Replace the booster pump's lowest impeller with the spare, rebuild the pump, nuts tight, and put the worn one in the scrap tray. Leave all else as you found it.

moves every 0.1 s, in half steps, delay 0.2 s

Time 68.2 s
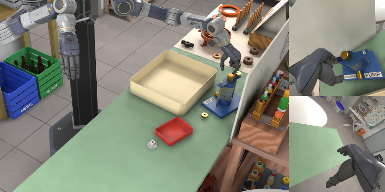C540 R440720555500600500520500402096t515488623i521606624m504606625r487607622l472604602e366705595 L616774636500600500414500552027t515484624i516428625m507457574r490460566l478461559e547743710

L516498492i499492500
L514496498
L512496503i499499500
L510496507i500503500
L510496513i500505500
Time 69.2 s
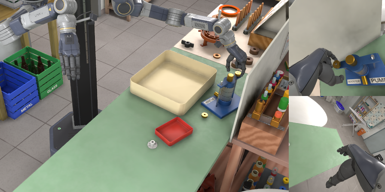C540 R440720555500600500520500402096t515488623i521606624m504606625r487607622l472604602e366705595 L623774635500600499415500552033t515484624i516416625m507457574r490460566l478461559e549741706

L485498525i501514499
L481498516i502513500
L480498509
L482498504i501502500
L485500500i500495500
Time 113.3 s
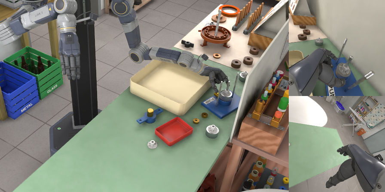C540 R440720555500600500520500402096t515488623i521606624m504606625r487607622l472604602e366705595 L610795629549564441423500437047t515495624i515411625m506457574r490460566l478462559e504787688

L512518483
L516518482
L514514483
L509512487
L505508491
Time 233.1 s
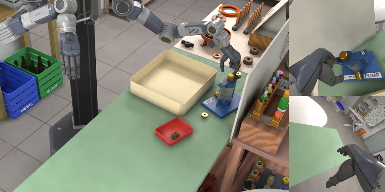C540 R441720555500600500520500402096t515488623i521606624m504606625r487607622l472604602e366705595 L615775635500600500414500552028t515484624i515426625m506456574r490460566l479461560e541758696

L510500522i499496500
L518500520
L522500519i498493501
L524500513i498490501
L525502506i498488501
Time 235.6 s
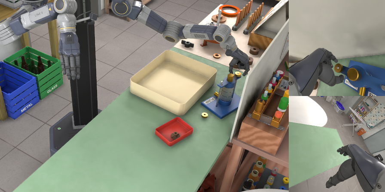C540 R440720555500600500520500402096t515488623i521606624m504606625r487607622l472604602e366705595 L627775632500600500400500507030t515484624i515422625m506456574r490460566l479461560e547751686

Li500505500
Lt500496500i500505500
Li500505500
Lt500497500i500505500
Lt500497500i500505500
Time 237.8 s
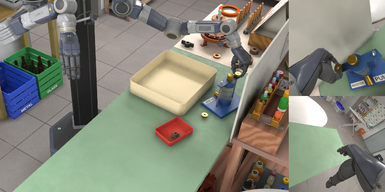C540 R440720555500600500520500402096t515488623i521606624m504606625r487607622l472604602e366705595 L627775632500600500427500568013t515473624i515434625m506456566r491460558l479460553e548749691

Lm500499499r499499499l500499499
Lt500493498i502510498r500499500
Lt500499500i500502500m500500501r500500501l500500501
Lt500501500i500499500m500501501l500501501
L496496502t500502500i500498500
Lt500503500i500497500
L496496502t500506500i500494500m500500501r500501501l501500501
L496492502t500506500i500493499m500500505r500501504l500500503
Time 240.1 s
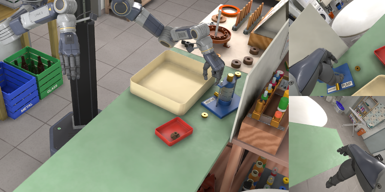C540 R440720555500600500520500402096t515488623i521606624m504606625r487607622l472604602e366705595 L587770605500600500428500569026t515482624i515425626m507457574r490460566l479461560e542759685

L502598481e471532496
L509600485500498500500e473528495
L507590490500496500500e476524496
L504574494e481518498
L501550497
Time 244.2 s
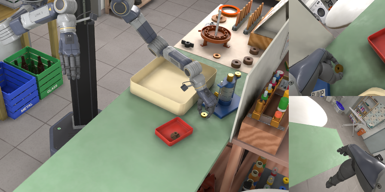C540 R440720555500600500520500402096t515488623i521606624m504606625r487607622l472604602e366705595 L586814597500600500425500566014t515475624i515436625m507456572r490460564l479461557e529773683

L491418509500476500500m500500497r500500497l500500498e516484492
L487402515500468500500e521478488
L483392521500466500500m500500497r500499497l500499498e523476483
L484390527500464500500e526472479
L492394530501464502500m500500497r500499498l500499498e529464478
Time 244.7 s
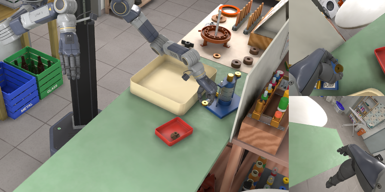C540 R440720555500600500520500402096t515488623i521606624m504606625r487607622l472604602e366705595 L585797599500600500415500552014t515475624i515436626m507456567r490460560l479461554e532770682

L511404539501464502500e532458479
L533418548501466502500e532458488
L560444549500466500500m500499498r499499499l500499499e528462494
L578474545502468499500e524466495
L571498525502474499500e516472488
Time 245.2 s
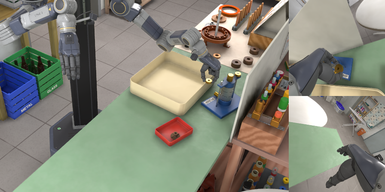C540 R440720555500600500520500402096t515488623i521606624m504606625r487607622l472604602e366705595 L589768610500600499402500517014t515475624i515436626m507456564r490459557l479459552e539760678

L551510501500480500500r500498499e510478480
L525508493
hold
hold
hold
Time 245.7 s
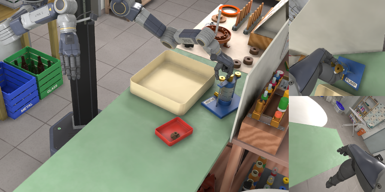C540 R441720555500600500520500402096t515488623i521606624m504606625r487607622l472604602e366705595 L603769613499600500400499499014t515475624i515436626m507455562r490457556l478459551e544754675

L503498501
L507500501
L503510501
L499520503
L496522502
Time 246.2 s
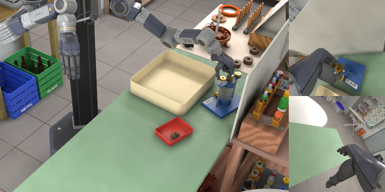C540 R440720555500600500520500402096t515488623i521606624m504606625r487607622l472604602e366705595 L604769613500600500400500499014t515475624i515436626m507455562r490457556l478459551e544753675

L496520502500504500500
L499516503500530500500
L499502503500558500500
L499500503500572500500
L499500503499570498500e502502537
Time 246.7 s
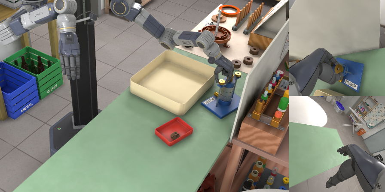C540 R440720555500600500520500402096t515488623i521606624m504606625r487607622l472604602e366705595 L604774613500600500401500515015t516476624i515437625m507455562r490457556l478459551e542757678

L499498503497542499500
L499500503498514501500
hold
hold
L487498506t499489498i502510497
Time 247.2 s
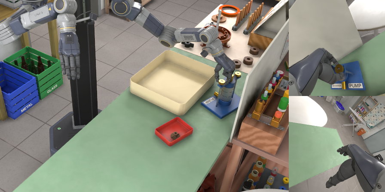C540 R440720555500600500520500402096t515488623i521606624m504606625r487607622l472604602e366705594 L604774613500600500415500552015t517476624i515437625m507455562r490457556l478459551e542758685

L478496510t500496499i501503499
L475496514t500503500i500501499
L473496513t500507500i500503499
L471498504t500508501i500505499
L470498496t500506501i501507499
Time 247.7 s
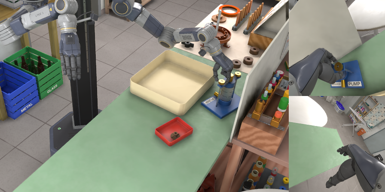C540 R441720555500600500520500402096t515488623i521606624m504606625r487607622l472604602e366705594 L602774615500600499415501552018t517474624i514426627m507455562r490457556l478459551e541760686

L469500495t499510500i502502498m500501505r500502504l500500503
L469500495t499506500i503506498m500501506r500501503l500501503
L471498500t499503500m499500506r500502507l501502506
L475498507i501510499m499500506r500501504l500501504
L482498513i500509499m500500506r500500504l500500503
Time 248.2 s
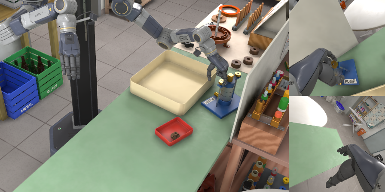C540 R440720555500600500520500402096t515488623i521606624m504606625r487607622l472604602e366705595 L596774613500600499415500552034t516485624i515417625m507456567r490458559l478459554e539762686

L489498514r500500502l500500502
L494498516i500502500r500500502
L497498517i500499501m500500501
L503500521i499497501r500500502l501500501
L507500521i499496501r500501501
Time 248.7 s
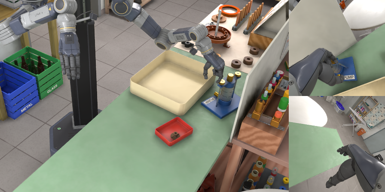C540 R440720555500600500520500402096t515488623i521606624m504606625r487607622l472604602e366705595 L592774616500600499415500552028t516485624i516427624m507456574r490459564l478460558e537764688

L514498520i498494501r500501501
L521500517i498493501l500501501e509492509
L526500512i498490501
L525500506i498487501
L522502499i498486501
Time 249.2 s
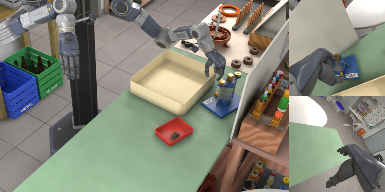C540 R440720555500600500520500402096t515488623i521606624m504606625r487607622l472604602e366705595 L595773621500600500415500552026t516485624i516431625m507456574r490460566l479461559e537764691

L519502493i498486500
L514498487i499490500
L508496488i501499500
L501496488i501505500
L498496486i501507500
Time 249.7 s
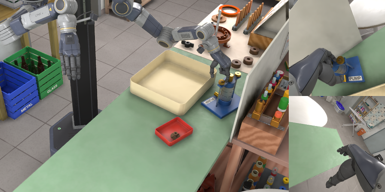C540 R441720555500600500520500402096t515488623i521606624m504606625r487607622l472604602e366705595 L601774620500600500415500552034t516485624i513416625m507456574r490460566l478461560e540762690

L492498484i501505500
L488498484i501504500
L482498484i501505500
L476498487
L472498491i502507500
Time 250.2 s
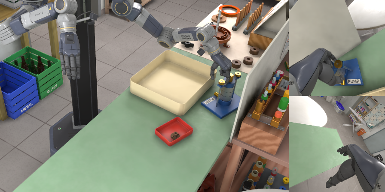C540 R441720555500600500520500402096t515488623i521606624m504606625r487607622l472604602e366705594 L600774616500600500414500552033t516485624i514418626m507456574r490460566l478461560e540761687

L471498496i502509499
L472498502i502511499
L477498508i501511499
L483498515
L487500515i499502500
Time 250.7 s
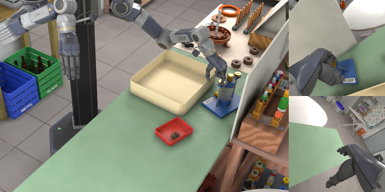C540 R440720555500600500520500402096t515488623i521606624m504606625r487607622l472604602e366705595 L595774613500600499415500552031t516485624i516422625m507456574r490460566l478461560e539763686

L493500514i499496501
L497498517i499495501
L503498521i499494500
L510498522i499495500
L516500521i498494500e505492511
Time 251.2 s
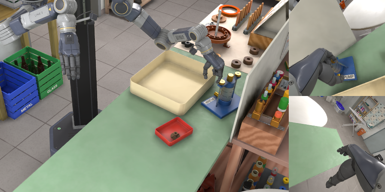C540 R440720555500600500520500402096t515488623i521606624m504606625r487607622l472604602e366705595 L592774617500600499415500552028t516485624i516426625m507456574r490460566l478461560e537765688

L523500520i498492500
L527500516i497489501
L528502507i497487501
L524502500i498485501
L519502493i499486500
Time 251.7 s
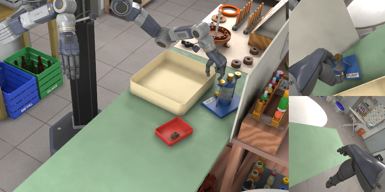C540 R440720556500600500520500402096t515488623i521606624m504606625r487607622l472604602e366705594 L596773621500600499415500553026t516485624i516430624m507456574r490460566l478461560e538764691

L513500490i500492500
L506496489i501502500
L501496488i501507500
L499496487i501507500
L493498485i501505500
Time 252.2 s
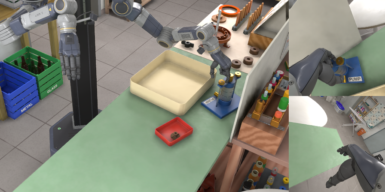C540 R440720555500600500520500402096t515488623i521606624m504606625r487607622l472604602e366705594 L601774619500600500415500552034t516485624i514416625m507456574r490460566l478461560e540762689

L488498484i501504500
L490498487i501505500
Li502506500
Li502507500
hold
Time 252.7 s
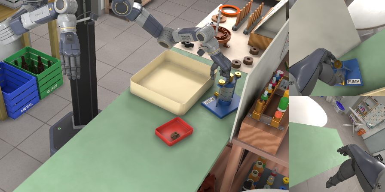C540 R441720555500600500520500402096t515488623i521606624m504606625r487607622l472604602e366705594 L600774616500600500414500552032t515485624i514419625m507456574r490460566l478461560e540761687

Li502508500
L492498502i502509499
L483498497i501509499
L474496492i501510499
L470496492
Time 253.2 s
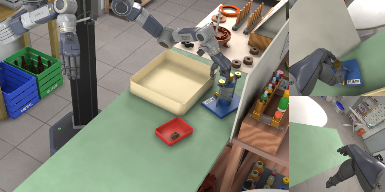C540 R441720555500600500520500402096t515488623i521606624m504606625r487607622l472604602e366705595 L600774615500600499414500552032t515485624i515419626m507456574r490460566l478461560e540761687

L471498498i501513499
L474498505i500513499
L478498510
L484498512i499502500
L488500512i499494501
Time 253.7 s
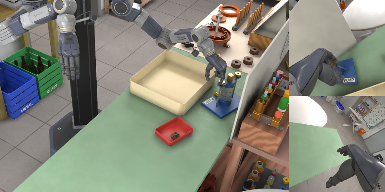C540 R440720555500600500520500402096t515488623i521606624m504606625r487607622l472604602e366705595 L594774614500600499415500552027t515485624i516429625m507456574r490460566l478461560e538763686

L493500514i499492501
L497498517
L503498521i500496500e502498514
L509498524i499497500
L517498523i499496500
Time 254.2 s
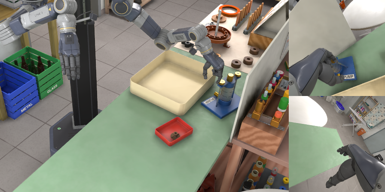C540 R440720555500600500520500402096t515488623i521606624m504606625r487607622l472604602e366705595 L592774617500600499415500553029t515485624i516425626m507456574r490460566l478461560e537765689

L522498519i498494500
L524500513i498491500
L526502508i497489500
L525502502i498487500
L522502494i498486501
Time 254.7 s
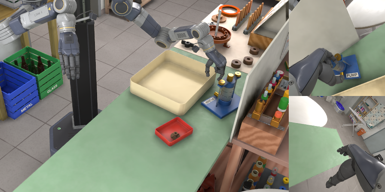C540 R440720556500600500520500402096t515488623i521606624m504606625r487607622l472604602e366705594 L596774622500600499415500552027t515485624i516430625m507456574r490460566l478461560e538764691

L515500489i499489500
L508496488i500496500
L501496488i501505500
L496496486i502507500
L493496485
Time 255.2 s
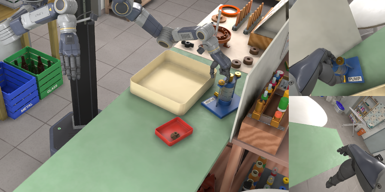C540 R441720555500600500520500402096t515488623i521606624m504606625r487607622l472604602e366705594 L601774619499600500415500552034t515485624i513415625m507456574r490460566l478461560e540762689

L488498484i502505500
L481498482i502506500
L475498485i502507500
L471498489i502509500
L470498496i501511500
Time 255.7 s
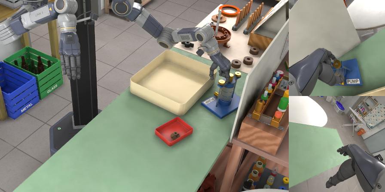C540 R441720555500600500520500402096t515488623i521606624m504606625r487607622l472604602e366705594 L600774616500600500414500552034t515485624i514416625m507456574r490460566l478461560e540761687

L473498504i500512500
L478500510i500511500
L484500514
L489498514i500501500
L493498514i499495500
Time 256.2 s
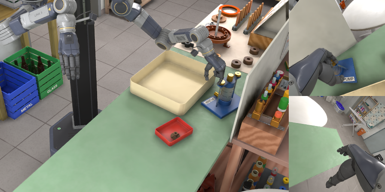C540 R440720555500600500520500402096t515488623i521606624m504606625r487607622l472604602e366705595 L593774614500600499415500552028t515485624i516428625m507456574r490460566l478461560e538763687

L497498517i499494500
L502498519i499495500e501498513
L507498521i499495500
L516498521i499494500
L522500519
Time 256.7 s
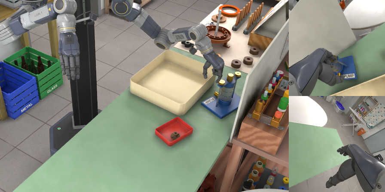C540 R440720555500600500520500402096t515488623i521606624m504606625r487607622l472604602e366705595 L592774618500600499415500553028t515485624i516426625m507456574r490460566l478461560e537765690

L524500513i498491500
L526500508i498488500
L524502500i498487501
L519502493i499487501
L514500487i500490500
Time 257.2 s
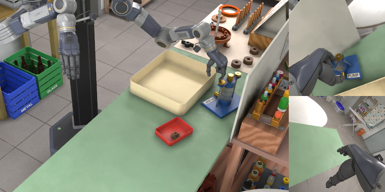C540 R440720556500600500520500402096t515488623i521606624m504606625r487607622l472604602e366705594 L598774622500600499415500552028t515485624i515426625m507456574r490460566l478461560e538764691

L509498487
L501496488i501503500
L497496488i501507500
L493496485
L488498484i501506500
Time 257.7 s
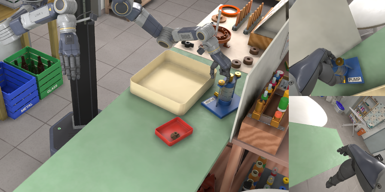C540 R440720555500600500520500402096t515488623i521606624m504606625r487607622l472604602e366705595 L601774618500600500415500552034t515485624i514416625m507456574r490460566l478461560e540762689

Li501507500
L491498495i501508500
Li502509500
Li502509500
Li502510500
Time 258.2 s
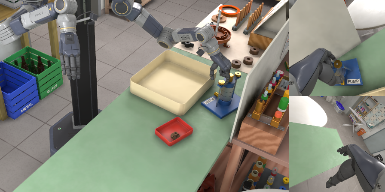C540 R441720555500600500520500402096t515488623i521606624m504606625r487607622l472604602e366705595 L600774616500600500414500552033t515485624i514418625m507456574r490460566l478461560e540761687

Li502511500
L491498500i502512500
L483498497i502512499
L476498491i502513499
L470500492i501515498
